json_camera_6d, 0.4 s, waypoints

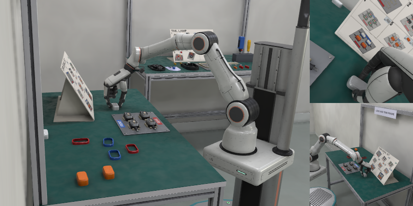R -213 6 2004, -4 95 31, -95 6 -30, 15, tips 21 41 177, 21 92 179, 9 61 105, -14 57 94, -31 56 84. Base. Camera 1459, 4 -95 -31
{"arm": {"position": [-0.213, 0.006, 2.004], "rotation": [0.306, 0.310, -0.900, -0.951, 0.060, -0.303], "gripper": 0.015, "thumb": [0.021, 0.041, 0.177], "index": [0.021, 0.092, 0.179], "middle": [0.009, 0.061, 0.105], "ring": [-0.014, 0.057, 0.094], "little": [-0.031, 0.056, 0.084]}, "base": [0.000, 0.000, 0.000]}

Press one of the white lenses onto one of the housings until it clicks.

{"arm": {"position": [-0.213, -0.002, 2.000], "rotation": [0.308, 0.311, -0.899, -0.950, 0.061, -0.305], "gripper": 0.000, "thumb": [0.026, 0.087, 0.158], "index": [0.029, 0.048, 0.159], "middle": [0.009, 0.061, 0.097], "ring": [-0.014, 0.058, 0.086], "little": [-0.029, 0.057, 0.079]}, "base": [0.000, 0.000, 0.000]}
